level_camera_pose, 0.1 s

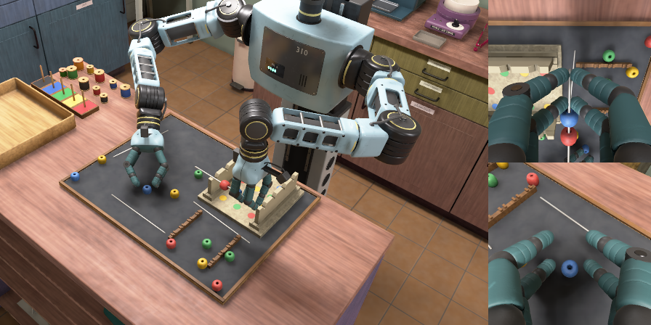R -180 892 893, 4 62 -79, -100 0 -5, 33, tips 19 -24 131, 19 25 131, -19 24 131, -19 -25 131. L 79 807 769, 4 100 -3, -61 0 -79, 0, tips 19 8 131, 19 -8 131, -19 -8 130, -19 8 131. Base. Camera 949, 5 67 74, 100 -8 0
R455723473504562421400500495033t500500500i500500500m500500500r500500500 L520702442504600497439500421000t500500500i500500500m500500500r500500500 B500500500

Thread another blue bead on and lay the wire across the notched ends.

R455727473504562422400500495032i500500499r500500499 Lt500497499i500507497m500506498r500494498
